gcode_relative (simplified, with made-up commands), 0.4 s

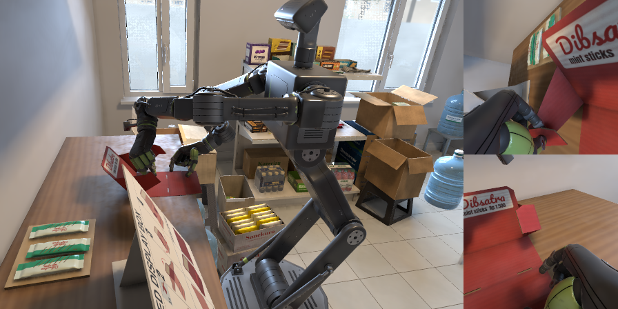R 417 -62 14, 41 50 -76, 78 -63 1, 36, tips 18 12 124, 17 83 125, 6 44 73, -10 41 65, -21 40 59. L 520 87 85, -40 30 -86, -59 -81 0, 0, tips 9 -42 122, 17 -51 123, 6 -45 63, -10 -41 57, -22 -42 51. Base. Camera 500 1037 597, -22 -88 -42, -97 21 7

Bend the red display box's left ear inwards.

T1 G91 G1 X0.4 Y0.3 Z0.0 A0.0 B0.0 C0.0 S39.0
T2 G91 G1 X-9.2 Y-18.3 Z5.9 A-13.4 B0.4 C-14.6 S0.0
T2 M100 (thumb) 1.7 0.2 -0.2
T2 M100 (ring) -0.2 -2.4 -1.3
